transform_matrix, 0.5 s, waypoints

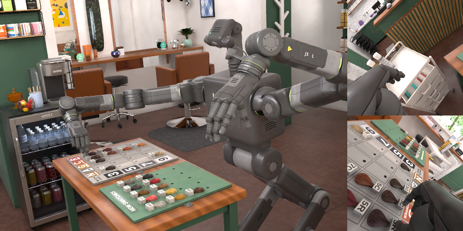R 548 -409 891, 1 9 -100, 0 100 9, 20, tips 15 23 123, 15 72 125, 7 43 74, -10 40 66, -21 39 59. L 437 434 1149, 0 0 -100, -100 0 0, 96, tips 15 12 123, 21 -106 124, 4 -106 125, -13 -107 122, -28 -104 102. Base. Camera 1006 1128 1430, -50 -83 -26, -84 53 -8
right matrix: -1.000 0.004 0.012 0.548 0.005 0.996 0.087 -0.409 -0.011 0.087 -0.996 0.891; gripper: 0.020; thumb: 0.015 0.023 0.123; index: 0.015 0.072 0.125; middle: 0.007 0.043 0.074; ring: -0.010 0.040 0.066; little: -0.021 0.039 0.059
left matrix: 0.001 -1.000 0.002 0.437 -1.000 -0.001 -0.003 0.434 0.003 -0.002 -1.000 1.149; gripper: 0.096; thumb: 0.015 0.012 0.123; index: 0.021 -0.106 0.124; middle: 0.004 -0.106 0.125; ring: -0.013 -0.107 0.122; little: -0.028 -0.104 0.102
base: 0.000 0.000 0.000

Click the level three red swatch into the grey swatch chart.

right matrix: -1.000 0.003 -0.002 0.547 0.002 0.994 0.106 -0.402 0.002 0.106 -0.994 0.907; gripper: 0.021; thumb: 0.015 0.021 0.125; index: 0.015 0.071 0.125; little: -0.021 0.039 0.060
left matrix: 0.001 -1.000 -0.002 0.442 -1.000 -0.001 -0.001 0.432 0.001 0.002 -1.000 1.148
base: 0.000 0.000 0.001
